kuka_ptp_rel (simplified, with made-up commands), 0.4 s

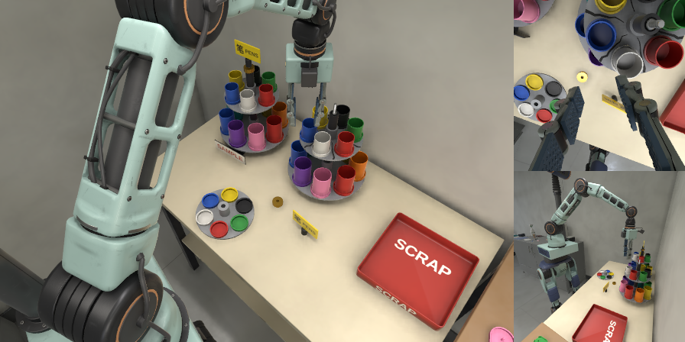R joints -29 40 -8 81 6 60 -32, 556 230 300, 0 0 -100, 78 -63 0, 44. Torso joints 446. Base. Camera 114 -249 905, 33 53 -78, 81 -58 -6

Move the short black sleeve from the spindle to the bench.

PTP_REL {A1 2.30, A2 11.36, A3 -4.60, A4 -24.90, A5 4.41, A6 13.95, A7 21.71}
